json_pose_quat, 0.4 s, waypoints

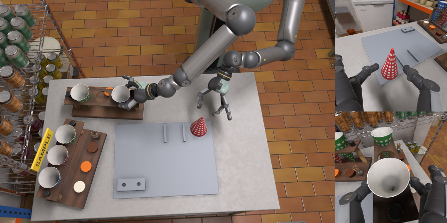R 414 -631 160, -30 -77 -57, -93 38 -3, 60, tips 0 -44 145, 23 86 140, 0 34 146, -23 87 141. L 546 -285 145, 63 -56 -54, -66 -75 1, 54, tips 0 36 145, 23 -102 129, 0 -35 146, -23 -102 129. Base. Camera 974 -561 1255, -38 9 -92, 21 98 1
{"right": {"position": [0.414, -0.631, 0.160], "rotation": [0.379, 0.490, -0.737, 0.269], "gripper": 0.060, "thumb": [0.000, -0.044, 0.145], "index": [0.023, 0.086, 0.140], "middle": [0.000, 0.034, 0.146], "ring": [-0.023, 0.087, 0.141]}, "left": {"position": [0.546, -0.285, 0.145], "rotation": [0.173, 0.820, -0.310, 0.449], "gripper": 0.054, "thumb": [0.000, 0.036, 0.145], "index": [0.023, -0.102, 0.129], "middle": [0.000, -0.035, 0.146], "ring": [-0.023, -0.102, 0.129]}, "base": [0.000, 0.000, 0.000]}

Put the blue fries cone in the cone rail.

{"right": {"position": [0.415, -0.631, 0.156], "gripper": 0.045, "thumb": [0.000, -0.040, 0.145], "middle": [0.000, 0.027, 0.145]}, "left": {"ring": [-0.023, -0.101, 0.130]}}
